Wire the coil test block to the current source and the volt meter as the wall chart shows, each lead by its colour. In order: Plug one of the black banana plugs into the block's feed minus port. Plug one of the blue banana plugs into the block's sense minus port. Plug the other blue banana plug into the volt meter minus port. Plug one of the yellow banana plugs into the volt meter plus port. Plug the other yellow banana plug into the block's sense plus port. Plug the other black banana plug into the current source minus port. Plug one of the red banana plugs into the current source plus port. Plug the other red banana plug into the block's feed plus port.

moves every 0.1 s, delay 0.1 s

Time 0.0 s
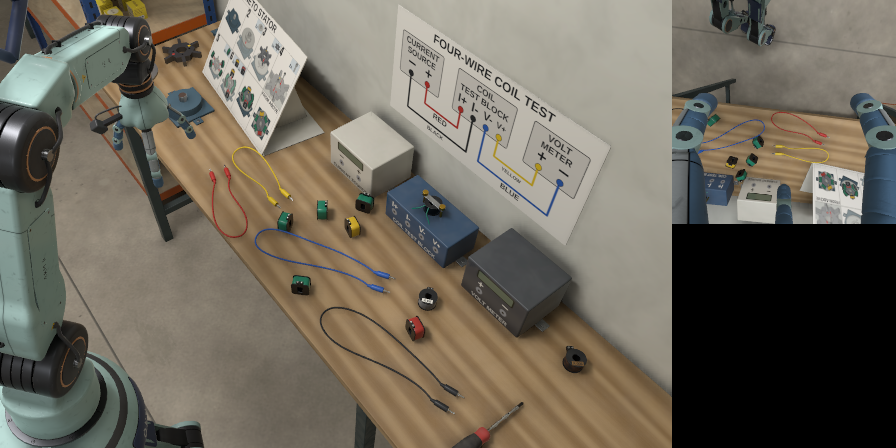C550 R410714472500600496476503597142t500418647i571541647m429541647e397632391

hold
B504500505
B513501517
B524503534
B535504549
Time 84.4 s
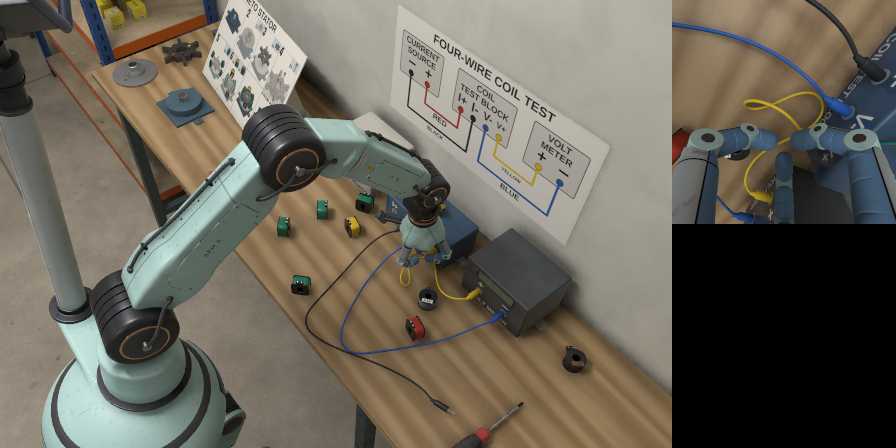C550 R544777454507600505579491561015t500484632i513508633m486508632e479662421

R498489452499516501500
R501496445499519502500i504502500
R502499441499521502500
R502500439499522502500
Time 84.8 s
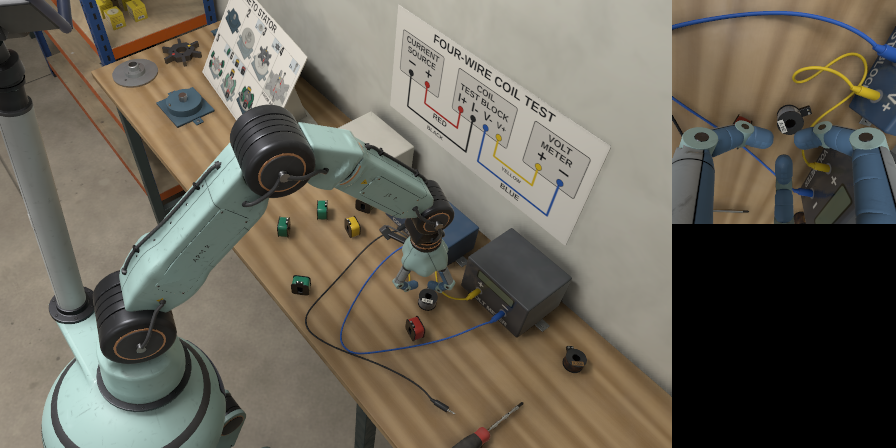C550 R543773432506600503592493539024t500480632i517510632m483510632e476655411

R502500440499522502500
R503500438499523502500
R502500439499522503500
R502500440499521502500
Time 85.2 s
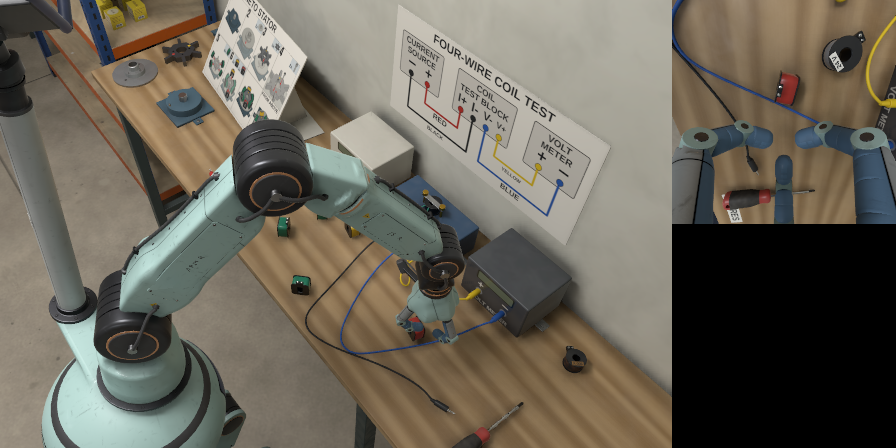C550 R544773405504600501600496506025t500479632i518510632m483510632e477652401

R503500443500521502500
R502500448500519502500
R502501458500515501500
R501502470499511501500
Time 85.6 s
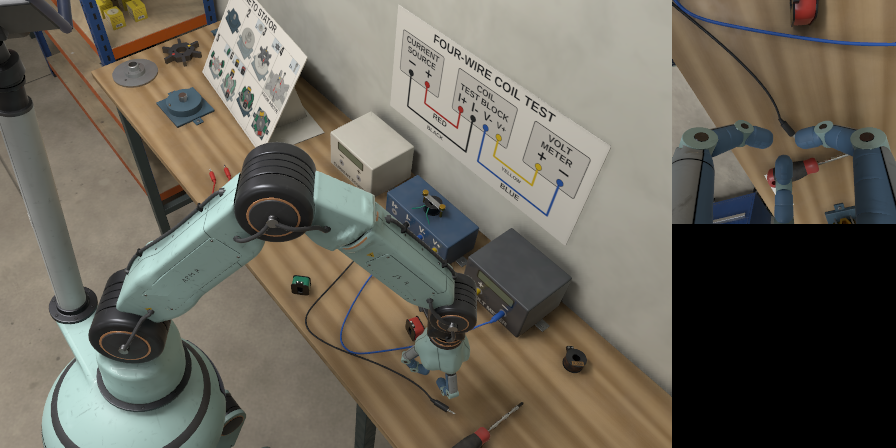C550 R545773381501600501597499477025t500479632i518510632m483510632e479653390

R500503483499506501500
R501505493500502500500
R501504498500501500500
hold
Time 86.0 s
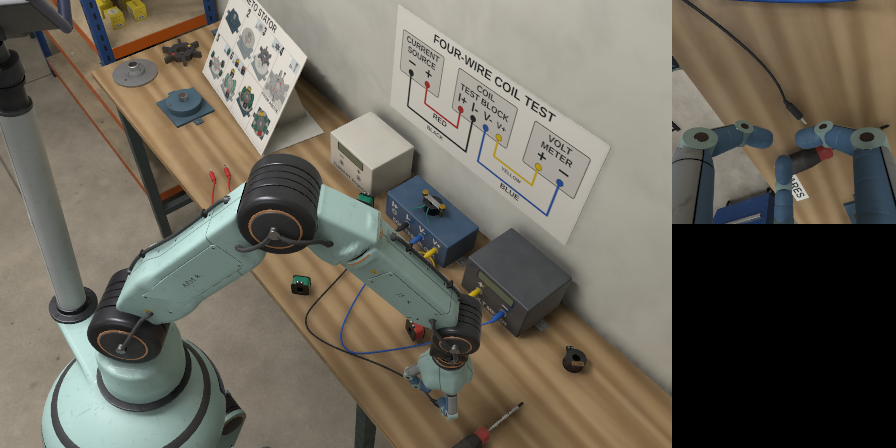C550 R545775374500600501595500469025t500479632i518510632m483510632e481654386

hold
hold
R498503505500499500500
R497508510
R497514512499498499500
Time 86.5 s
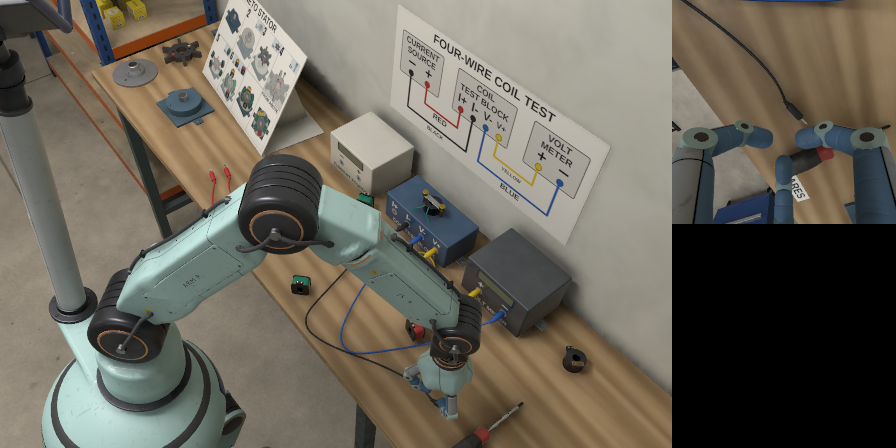C550 R545775375500600500595500469025t500479632i518510632m483510632e481654386

R497521511
R498527506500499500500
R500530502
R501528500
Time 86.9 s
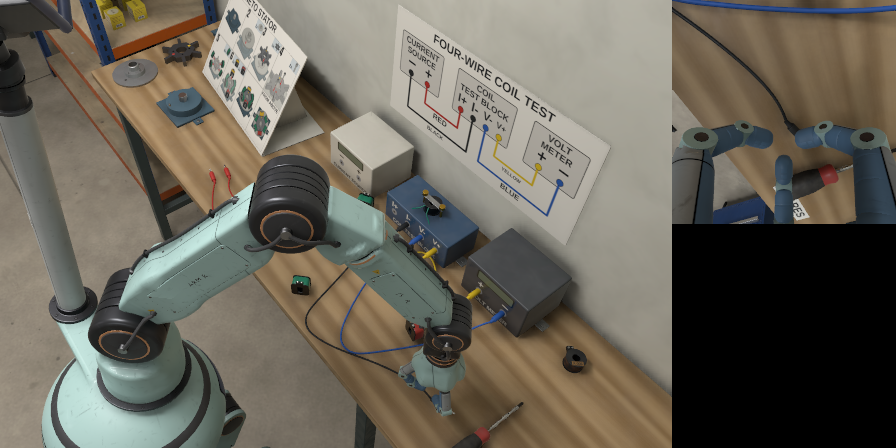C550 R544784379500600500596500471025t500479632i518510632m483510632e484658388

R500524500
R500516500
R500510500t500506500i496497500m504498500
hold
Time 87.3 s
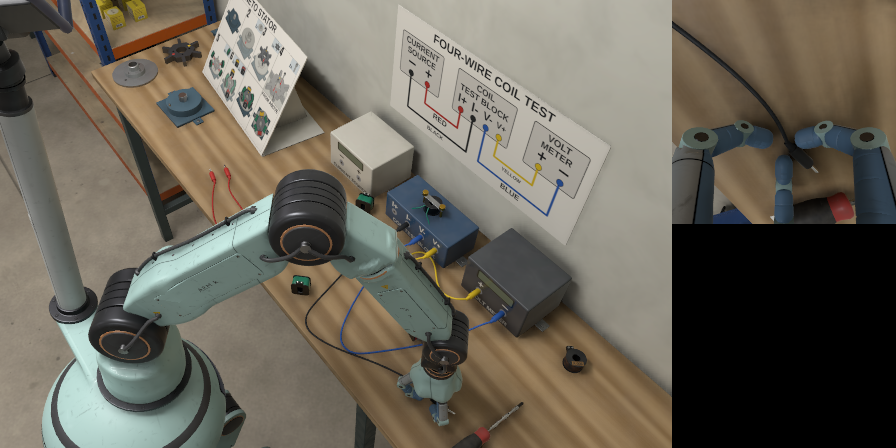C550 R544794379500600500596500471025t500479632i518510632m483510632e489664388

R500502500
Rt500503500i496498500m504498500
Rt500503501i496498501m504498501
Rt500503501
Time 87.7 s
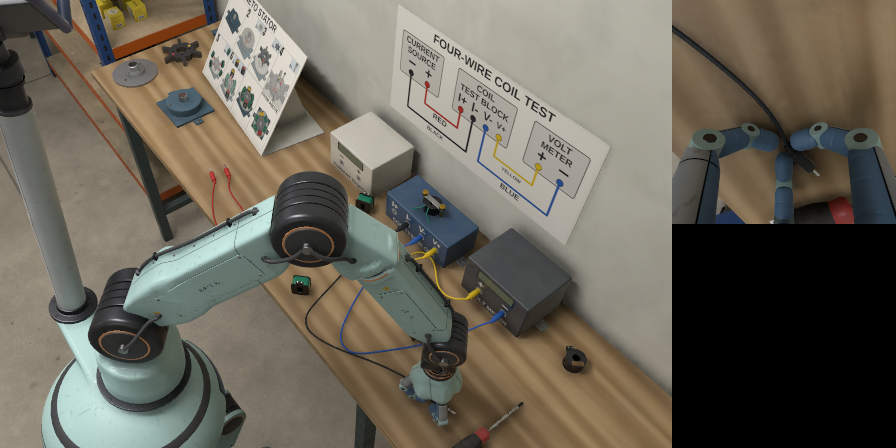C550 R544795379501600500596499471014t500485632i514508632m487508632e490664388

Rt500503501i500500501m500500501
Rt500504500i501501500
Rt500504500m499501500
Rt500504500
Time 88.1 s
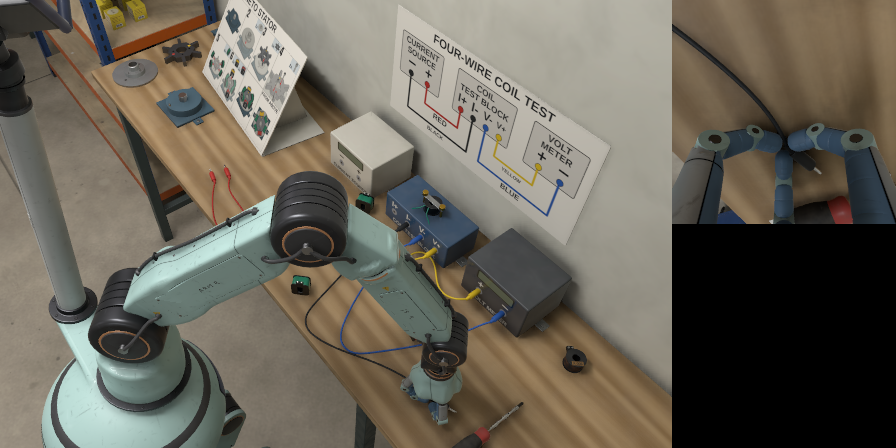C550 R544795379501600500596499471009t500490632i512506632m488507632e490664388

Rt500504500
Rt500504501
Rt500504501
Rt500504501
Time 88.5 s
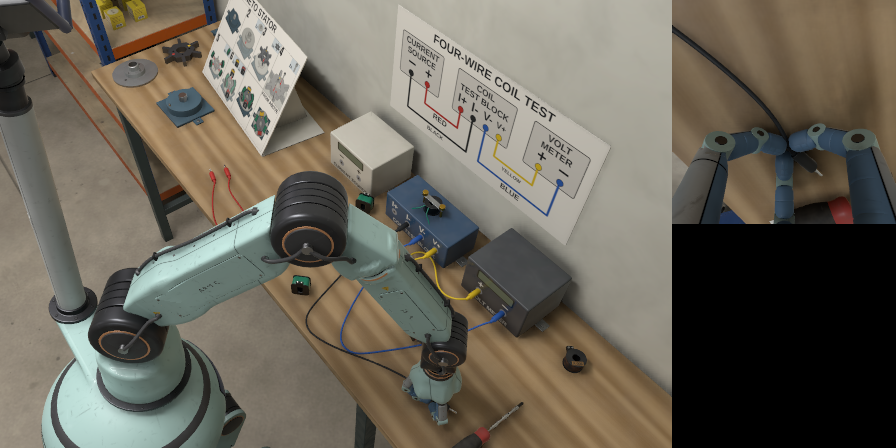C550 R544795379501600500596499471007t500494632i512507632m488507632e490664388

Rt500505500
Rt500509493i488492491m512492491
Rt500517484i476485478m523486478
Rt500522476i470481465m529483466
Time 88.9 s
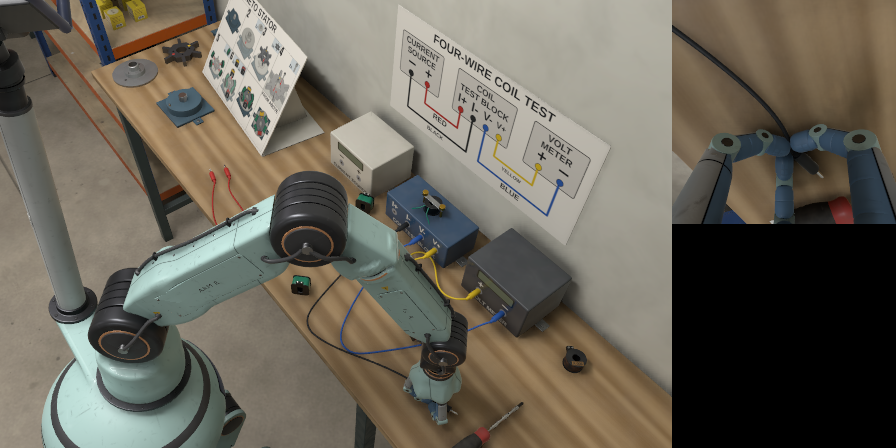C550 R544795379501600500596499471003t500499632i511509632m489507631e490664388

Rt500521478i472481467m527484469
R500497500t500518484i476483475m524486475
R500494500t500514488i480485481m520489481
R499490500t500514488i481486481
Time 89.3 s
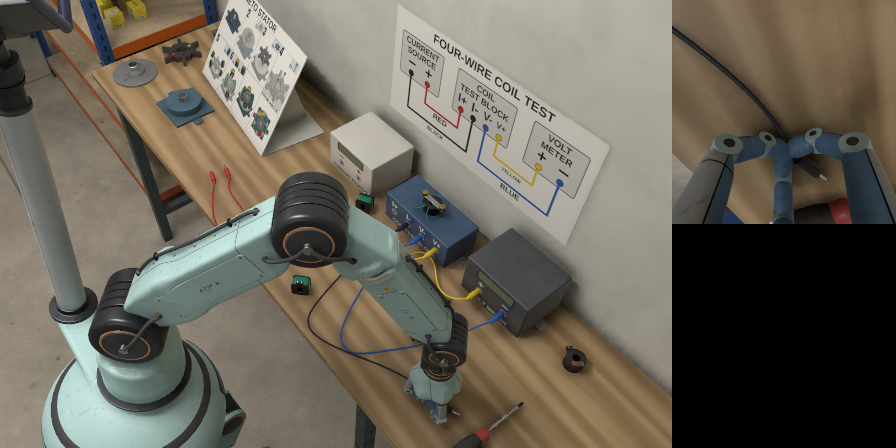C550 R544795379500600500596500471000t500501629i507507629m493503630e490664388

R499485500i480485480
R500479500t500515487
R500474500t500514488i481486482m520491482
R500472500t500511492i485488487m517494487
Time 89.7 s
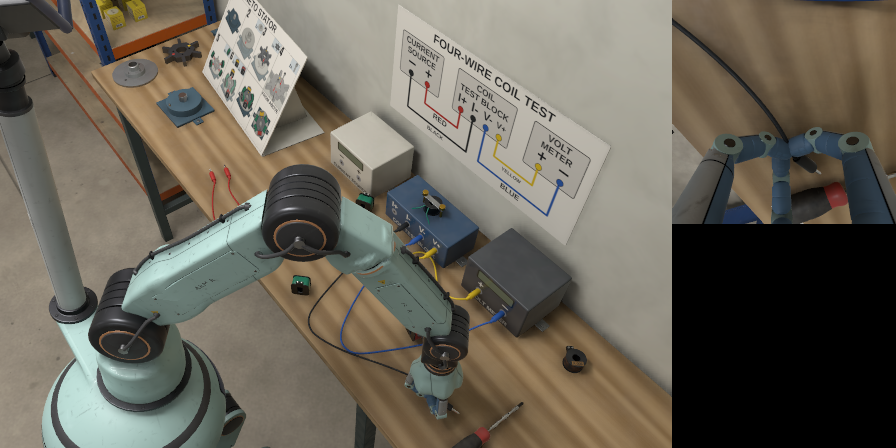C550 R544789379501600500596499471000t500501630i508507630m491501631e487660388

R500471500t500509493i486489489m516495489
R500475500m516495488
R500482500t500511492
R500490500t500511491
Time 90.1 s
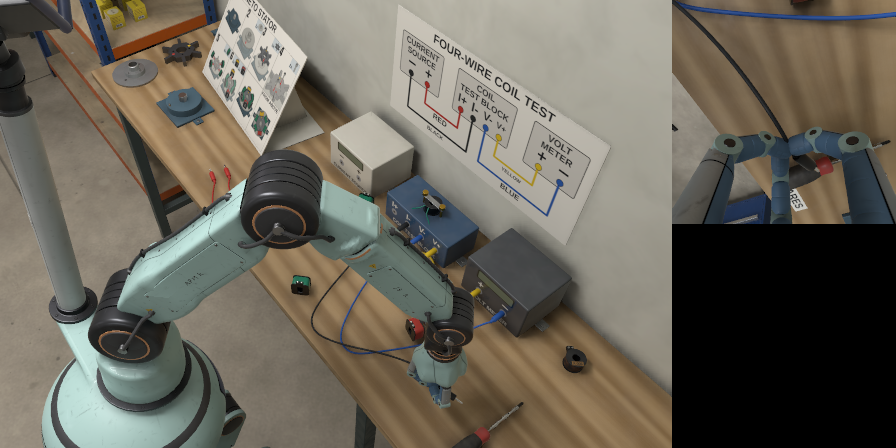C550 R544777379501600500596499471000t500500631i509507632m490501632e481654389

Ri484489487m517495487
Ri484489486
hold
R500500500
R500496500
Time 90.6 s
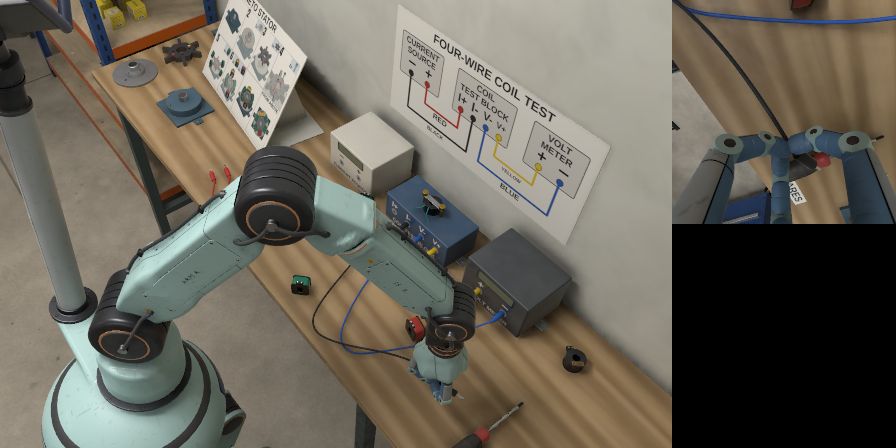C550 R544774379500600500596500471000t500500632i509507632m490501632e479653389

R500490500
R500479500
R500470500
R500460500
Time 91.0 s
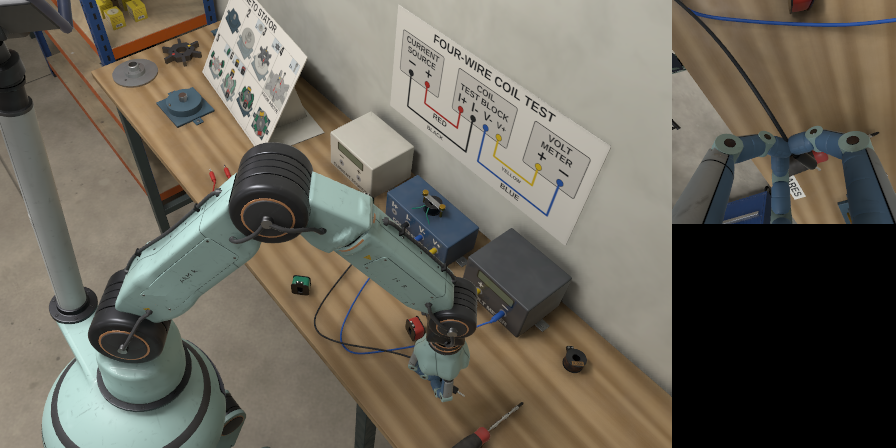C550 R544769379500600500596500471000t500500632i509507632m490501632e477651389

R500454500
R500451500
R499451501t500514488i481487483m520493483
R497450507500498500500
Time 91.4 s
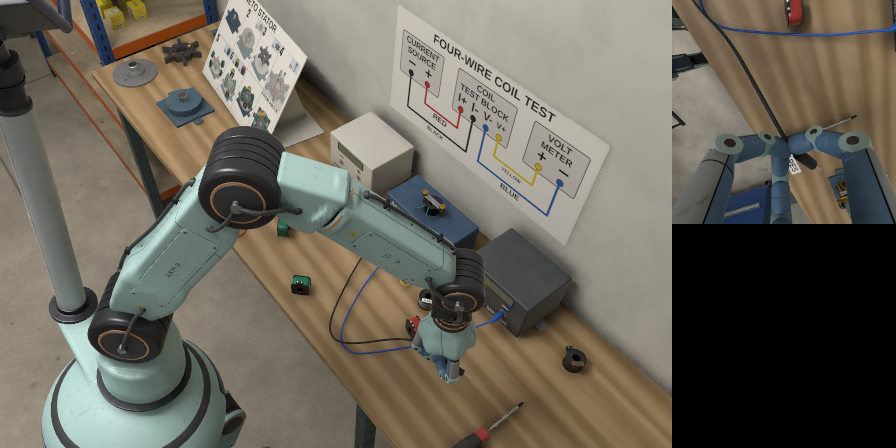C550 R544750379501600500596499471000t500500632i509507632m490501632e468644389

R493451516499496500500t500513490i483488485m519493485
R488455529499493500500t500513489i482487483
R483460540499490499500i481486483m520493484
R479470550499487498500t500514488i481486482m520492483
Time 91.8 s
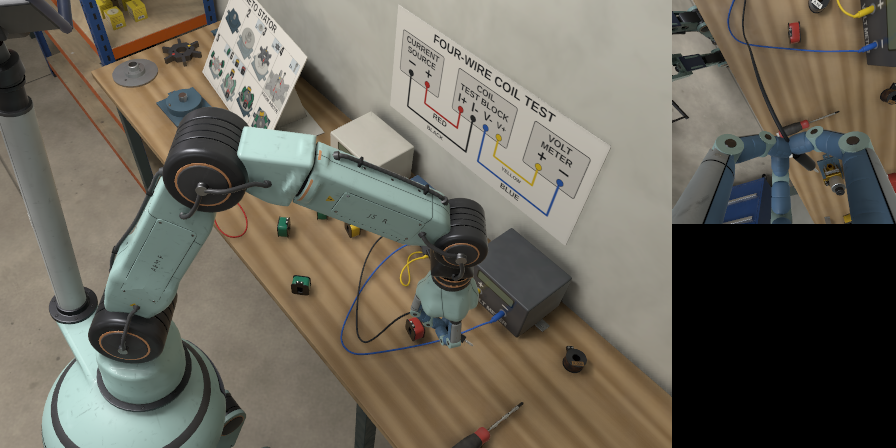C550 R541729386501600499597498477000t500501632i509508633m490501632e458638392

R476480555499486498500t500514487i480486481m521492482
R475490558500485499500i479485480m522492481
R475497559500485499500t500515486m522492480
R475500559500485498500i479485479m523491480
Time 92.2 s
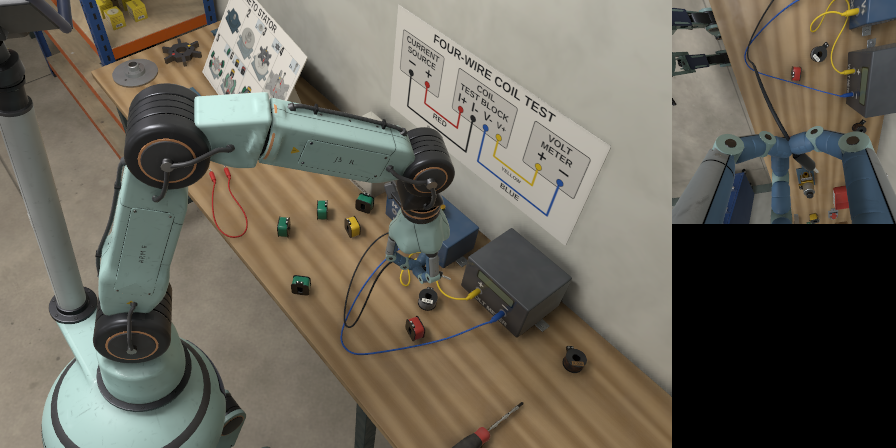C550 R531720409505600498600495497000t500501632i509508633m490501632e445633397

R476500559500485498500t500516485i478484478m523491479
R475501558501485498500i477484477m523491478
R475501559501485498500t500517484i477484476m524491477
R475501559501485498500
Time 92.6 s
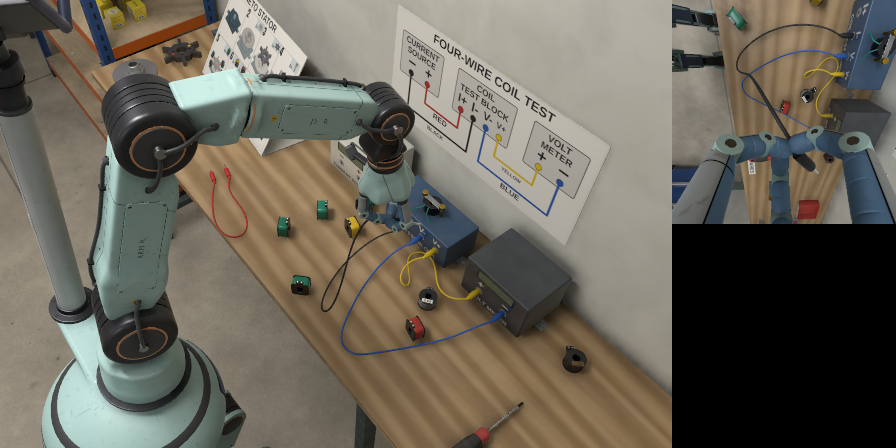C550 R520719435509600498598492520000t500501632i509508633m491501632e440632400

R476501558501485498500t500516485i477484477m523491478
R476501558501485498500t500514488i480485481m521492482
R475501559501485498500t500511490i482487485m518494486
R475502559501485498500t500509492i485489488m515496489
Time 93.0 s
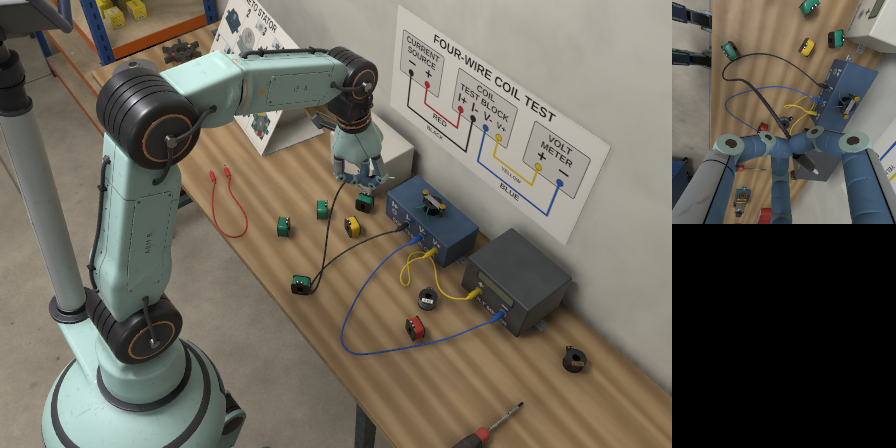C550 R510719461513599501590488541000t500501632i509508633m491501632e439633404

R476503558502485498500t500507494i488491491m512498492
R476510559502485498500t500505496i492493494m509500495
R476519558502485498500t500503498i494494496m507501497
R475530559502485498500t500503497
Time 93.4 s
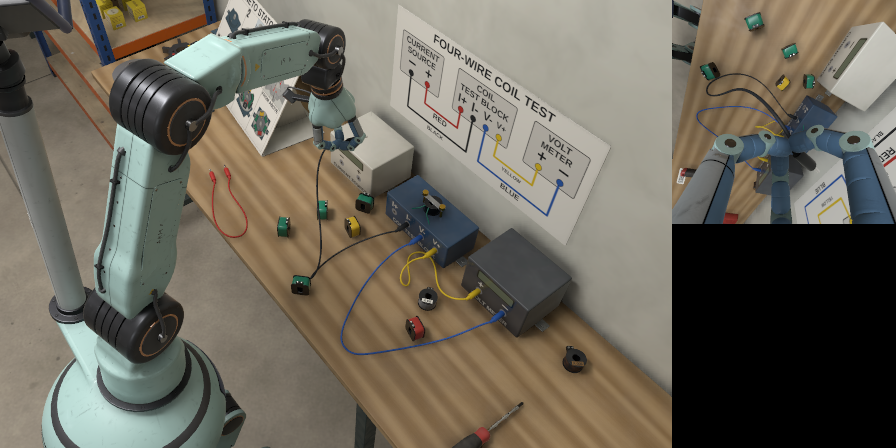C550 R500720483515599504580485558000t500500633i510508633m490501633e441636414

R476539557502486498500
R479546552502487499500
R482550545502488499500
R487550533502491499500
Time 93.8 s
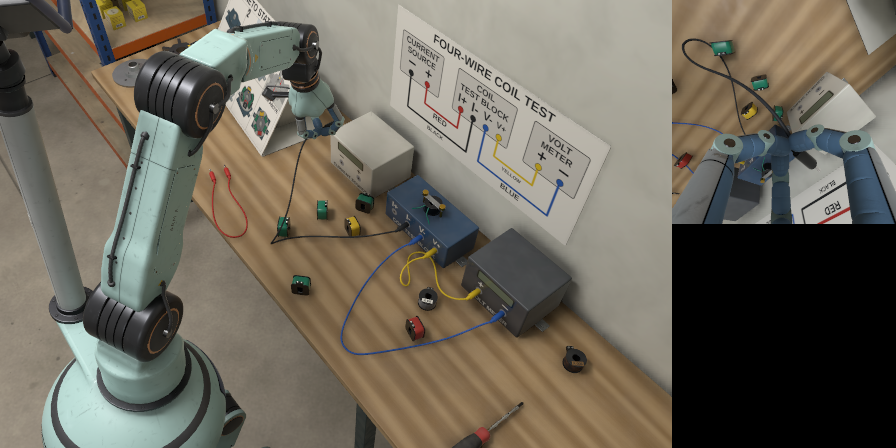C550 R488737511517598509563482575001t500499633i511507634m489502634e444645431

R492550521502494499500
R496551510
R499552503
R501550501
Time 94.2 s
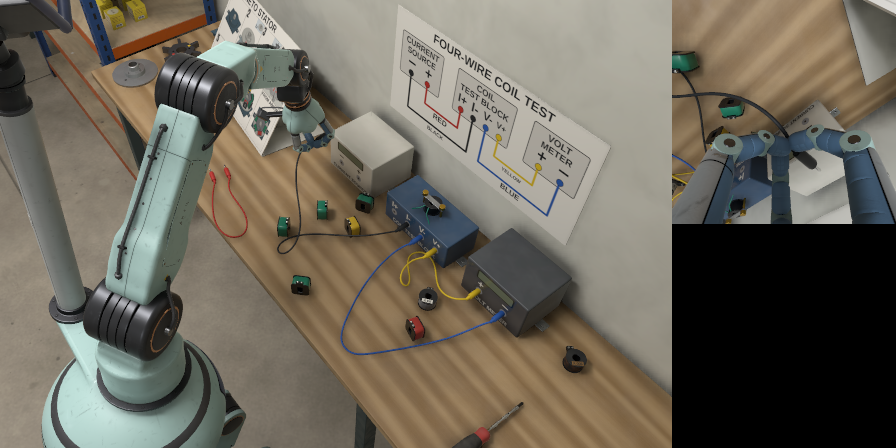C550 R484756521517598512556480581001t500499633i511507634m489502634e446654443

R503549501
R505542503500500500500
R507533504
R506523504
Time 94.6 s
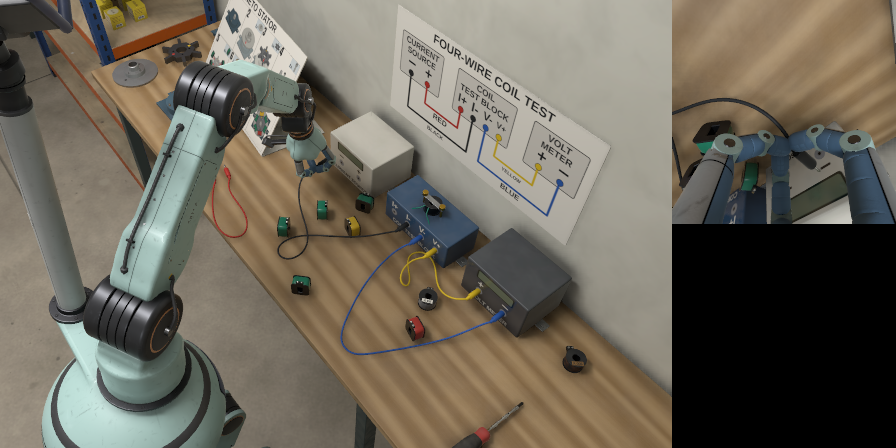C550 R485778522517598513556480581001t500499633i511507634m489502634e450664451

R504514504
R502506502
R501502500
hold
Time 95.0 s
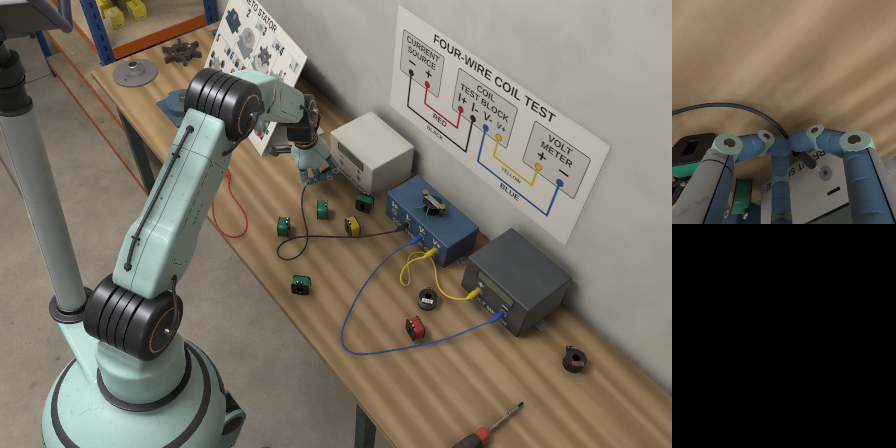C550 R487787524517598513556480581001t500499633i511507634m489502634e452669454

hold
R501499501499500501500
R502498503499499502500
R503498504499499502500
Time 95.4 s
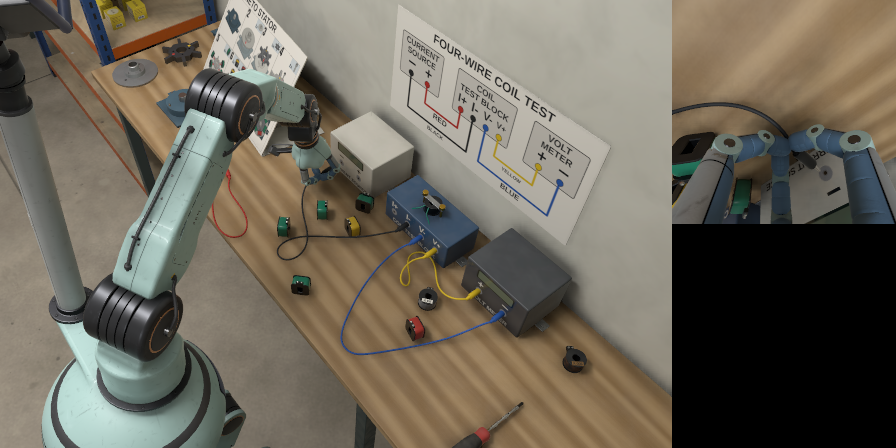C550 R487787524516598512556481581001t500499633i511507634m489502634e452669454

R504498503498500502500
R504498503
R503499502499500501500
R504501502
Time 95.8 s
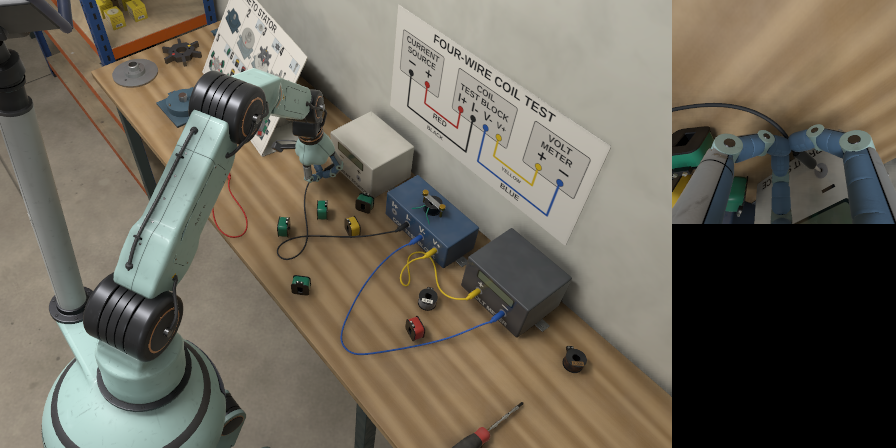C550 R489786525513599510556484582001t500499633i511507634m489502634e453671455

R504503502
R504502502
R504502501
R503501502
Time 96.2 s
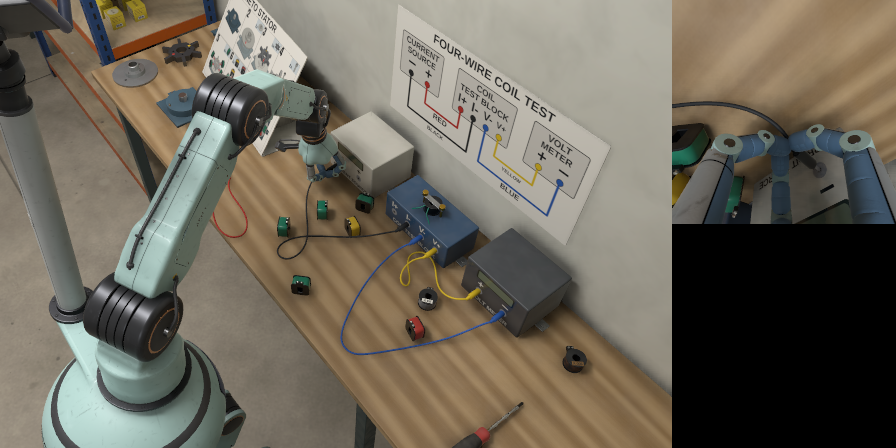C550 R491787526513599510556485582001t500499633i511507634m489502634e454673456

R503500503500501500500
R503499503501507501500
R503498504501514503500
R504498504501517503500
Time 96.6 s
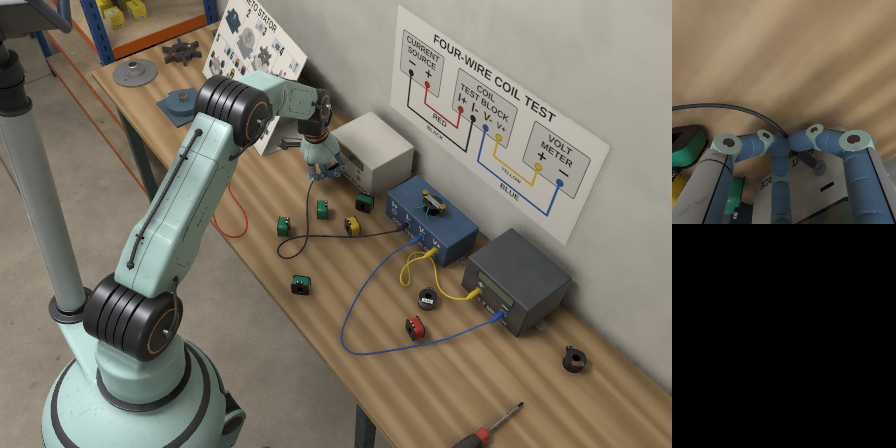C550 R491787527513599510559485579001t500499633i511507634m489502634e454674456

R505498505501517503500
R508497507501511502500
R511498508
R514498510t500507496m508500495
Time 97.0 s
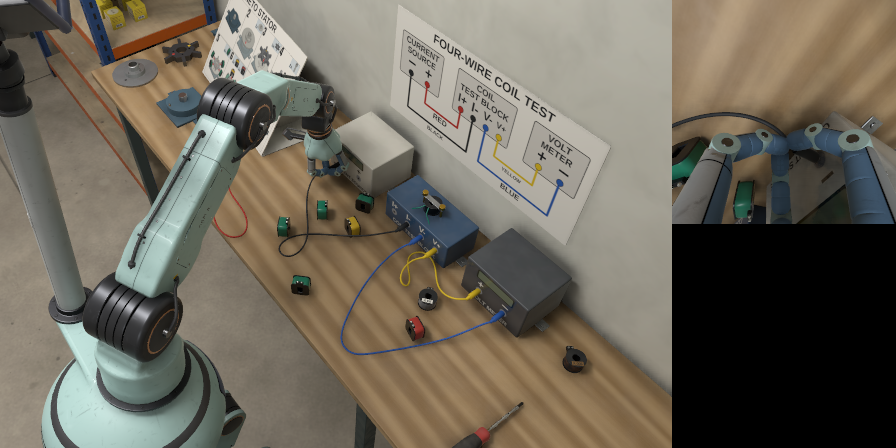C550 R493786528510599508575487564001t500497634i511506634m489502634e455677457

R516498511i492497495m508500495
R514499509t500512492i490499494m507499495
Rt500515491i494501497m503500498
R508503507t500516490
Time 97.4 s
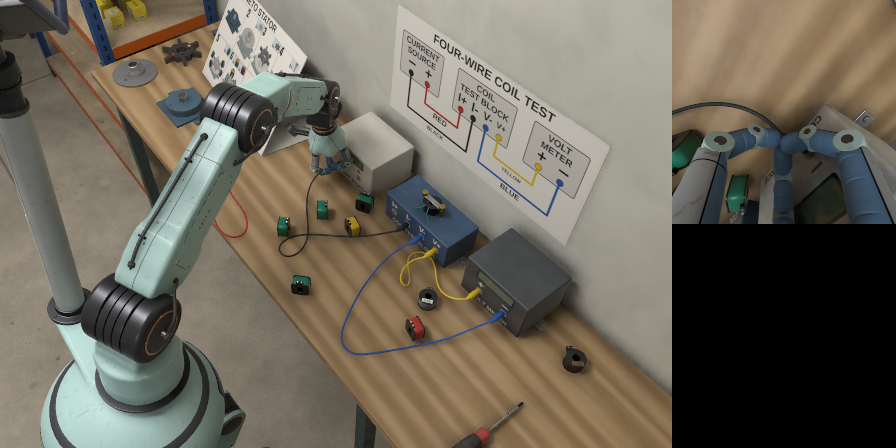C550 R496785530510599508576487564000t500490638i507502631m494502630e457679458

Rt500514491i497500498m503500499
R503502506t500515490i496499498m504499498
R494503499i495499497
R484503491t500516490m505498497
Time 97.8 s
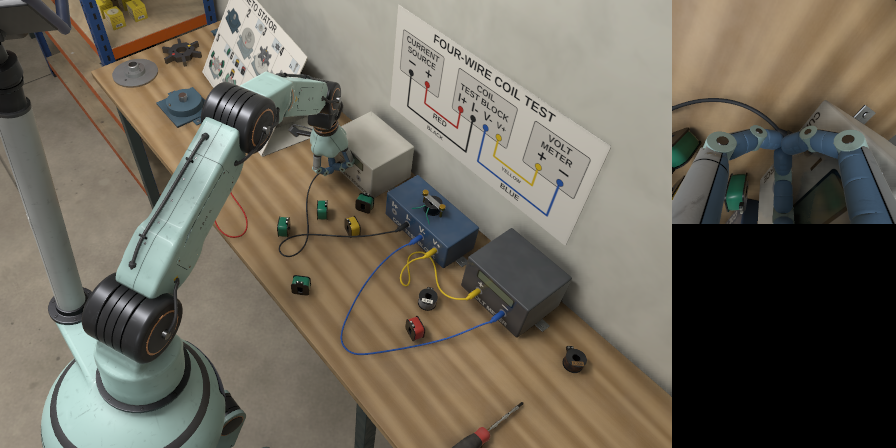C550 R496785530511599508576486563000t500491638i507503631m494503631e457679458

R475503485t500514489i494496496m505496496
R474502483t500513489i493495495m506494495
R484499489t500514489i492494494m507494495
R495499496t500514488m508493494
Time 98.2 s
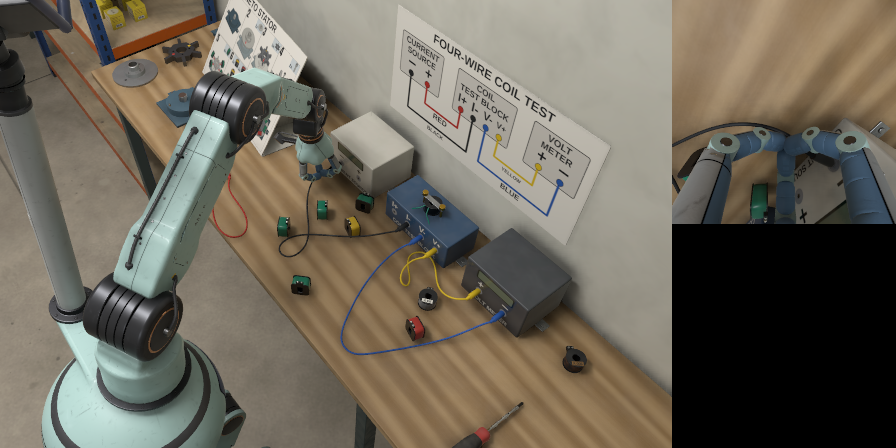C550 R487785524511599508576486564000t500494637i507505631m494506631e453672455

Rt500515488i491494493
Rt500515487i490493492m509492493
Rt500511488i491494493
Ri490493492
hold
R500499500t500511489i491494493m507493494
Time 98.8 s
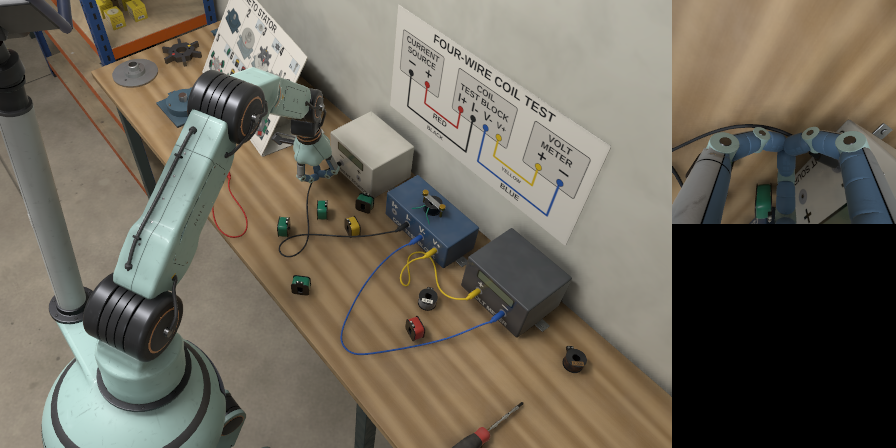C550 R487785524511599508576487564000t500494637i507505631m495506631e453671454

R501497501500501500500t500504492i497498497m501497497
R503495503500502500500t500495496i505502501m494501501
R504496504500503501500t500491497i509505502m490504503
R505498505m491504503
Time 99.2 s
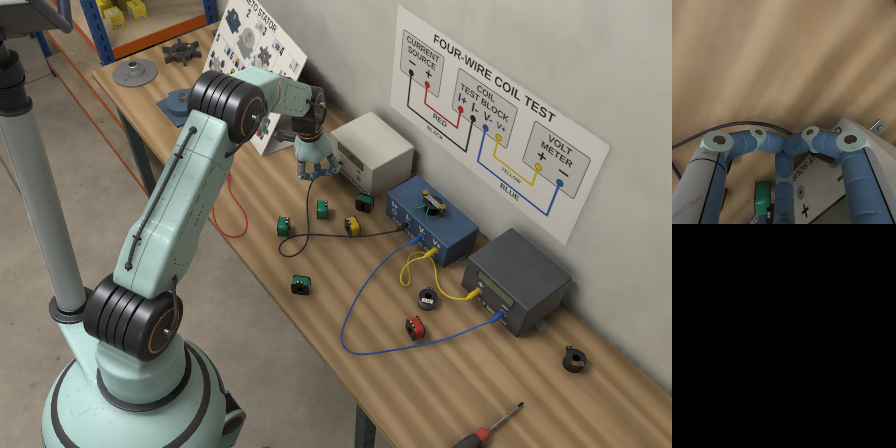C550 R487784524511599508577487563000t500492633i507504630m493504630e453670454

R506500506500502501500
R506502505t500498500
R507506506500501500500i500501500m500501500
R507508506i499500500
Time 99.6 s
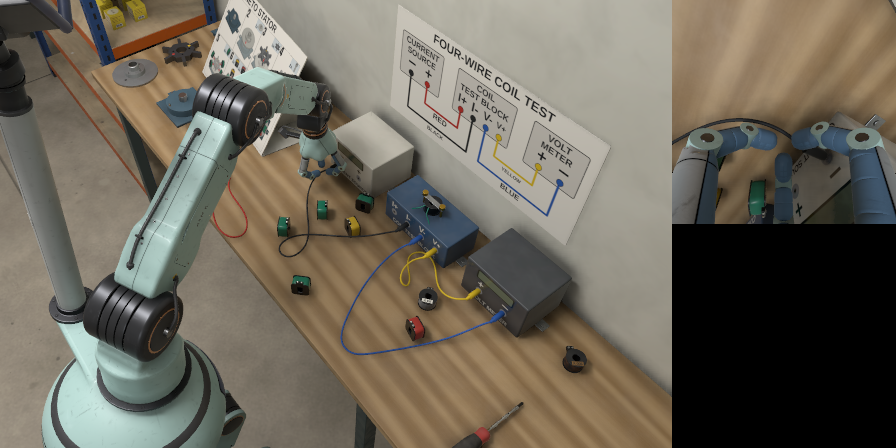C550 R490784526509599507579488560018t500484633i515508632m485508633e454673456

R506507505
R504504503t500505500i496497500m504497500
R502502501
Rt500505500i496498500m504497500
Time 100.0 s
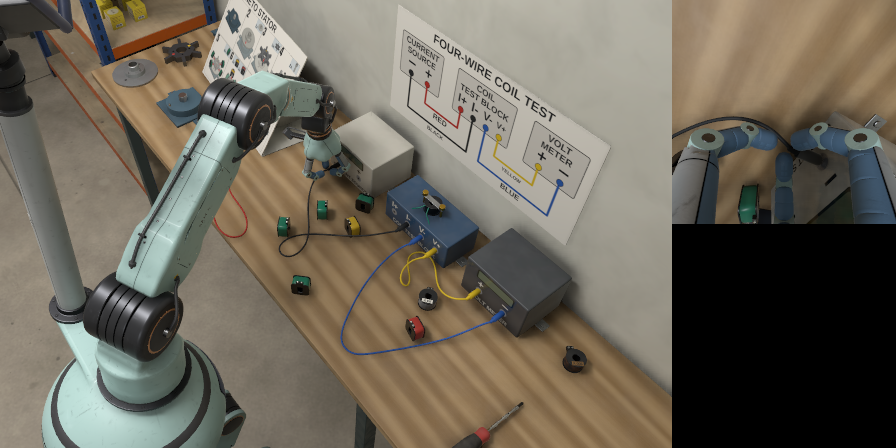C550 R492787529509599507579488560014t500485633i513508633m487508633e455677457

Rt500505500i496498500m505498500
Rt500505500i496498500m505498500
Rt500505500i495497500m505498500
Rt500506499i499500499m500500499
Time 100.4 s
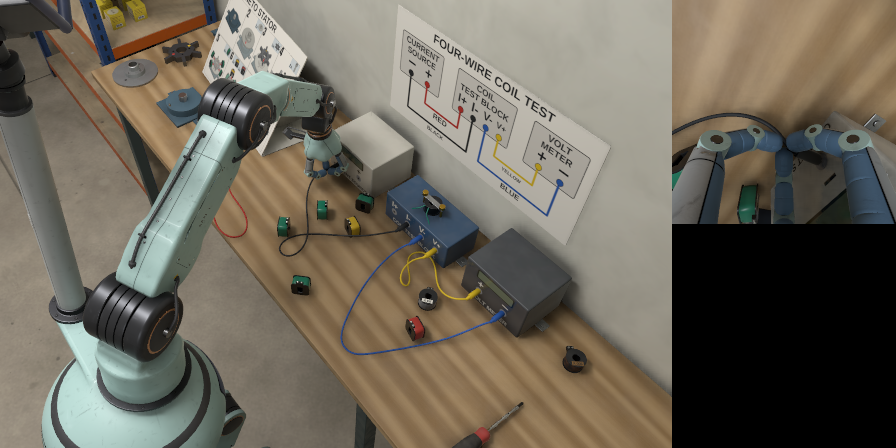C550 R492787529510599508579488560005t500490634i510506633m491505633e455677457

Rt500502499i498499499m502499499
Rt500510492i487493490m513493490
Rt500518483i476486476m524486476
Rt500522478i472483467m528484468
Rt500519483i474485472m525487473
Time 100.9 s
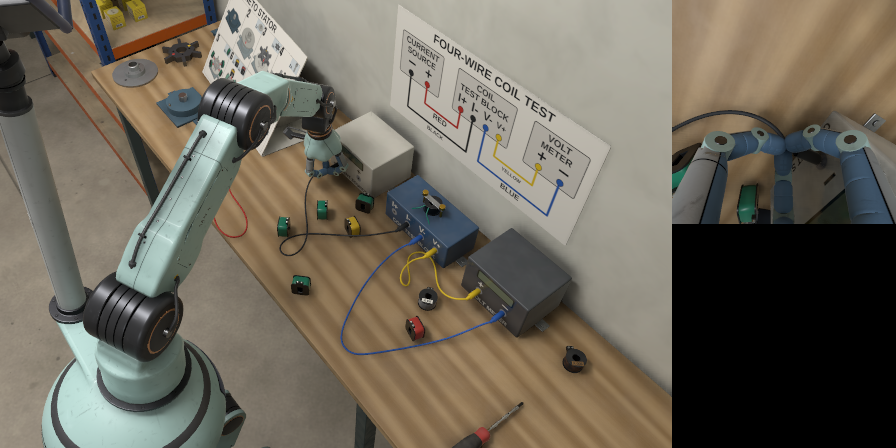C550 R492787529510599508579488560000t500494632i509504633m493503632e455677457

Rt500516486i477487477m522488478
Rt500514489i479489481m520490482
Rt500512491i482490485m517491486
Rt500509493i485492488m514493489
Rt500507495i488494491m511495492
R501500501t500505497i491496494m508497495
R503500502t500503498i494497496m505498497
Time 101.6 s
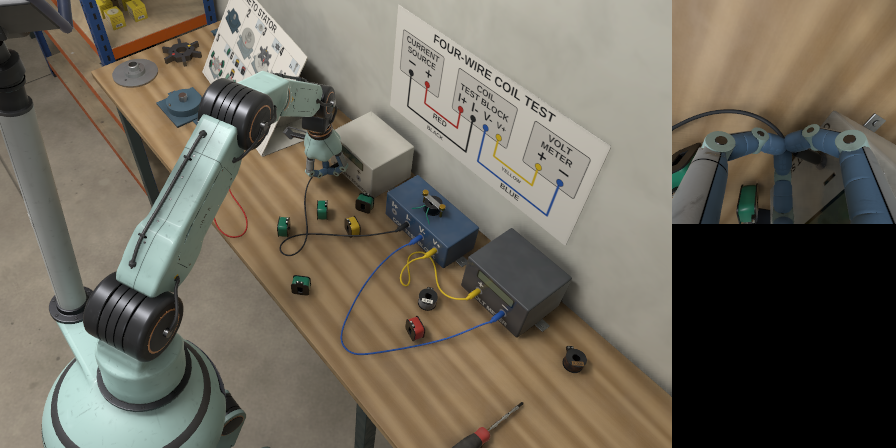C550 R492787529510599508579488560000t500494632i509504633m493503632e455677457

R505501504
R507501505
R508500506
R509500507m506500497
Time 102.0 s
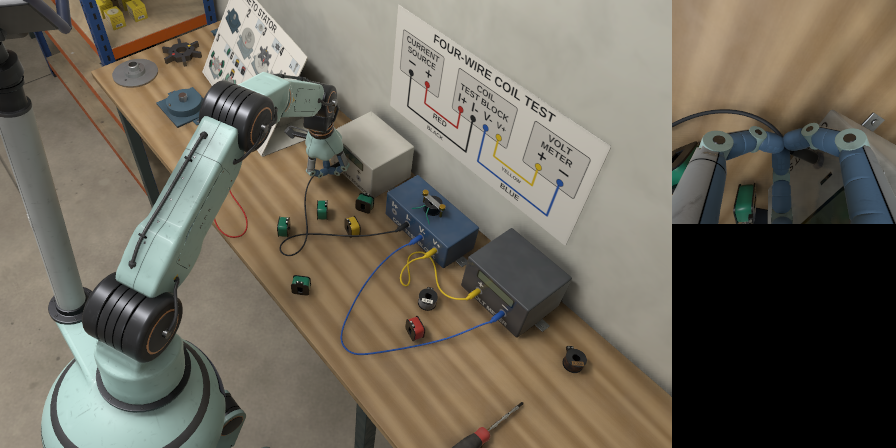C550 R493787530509599507579488560002t500491633i510502633m492501632e456679458

R510500508
R511500509i493500496
R512500509t500509495i492500496m508502496
hold
